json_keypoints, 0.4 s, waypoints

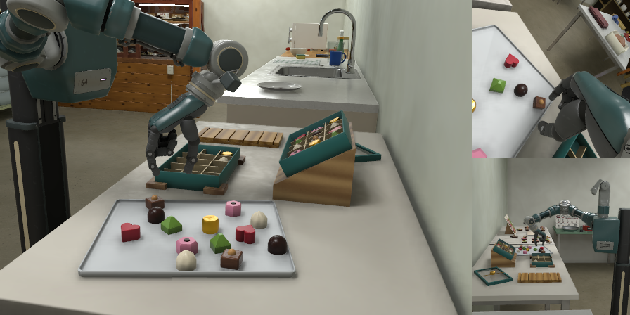R 525 -238 82, 0 1 -100, -73 -68 0, 27, tips 15 18 124, 15 76 126, 7 43 74, -10 40 66, -21 39 59. Base. Camera 992 -927 352, -42 86 -29, 90 44 3
{"arm": {"points": [525.5, -238.7, 201.9, 542.6, -222.1, 82.0, 508.3, -253.9, 81.9], "thumb": [15.4, 17.7, 124.3], "index": [15.5, 75.6, 125.5], "middle": [6.7, 43.2, 73.9], "ring": [-10.1, 40.1, 65.7], "little": [-21.3, 39.3, 59.2]}, "base": [0.0, 0.0, 0.000]}

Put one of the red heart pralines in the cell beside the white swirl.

{"arm": {"points": [539.9, -368.1, 184.8, 559.6, -355.0, 64.9, 520.9, -381.2, 64.8], "thumb": [15.5, 17.7, 124.3], "index": [15.5, 75.7, 125.5], "middle": [6.7, 43.2, 74.0], "ring": [-10.2, 40.0, 65.5], "little": [-21.0, 39.2, 59.2]}}
